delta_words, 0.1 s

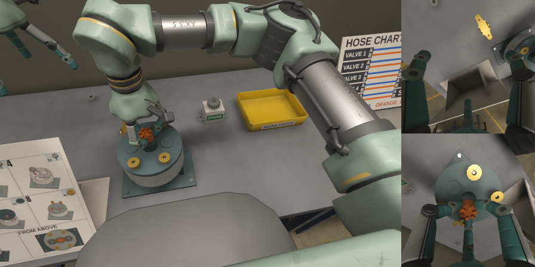R -131 374 287, 0 100 0, -91 0 -41, 25, tips 0 -20 145, 18 10 146, -18 11 146. L -378 261 390, 0 100 0, 98 0 18, 142, tips 0 82 147, 71 -41 147, -71 -41 147. Camera 569, 0 79 61, 100 0 0

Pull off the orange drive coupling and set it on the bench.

R right 2 up 20 away 4 tipaway 0 close 15t500524487i470483479m530482478 L right 0 tipaway 0
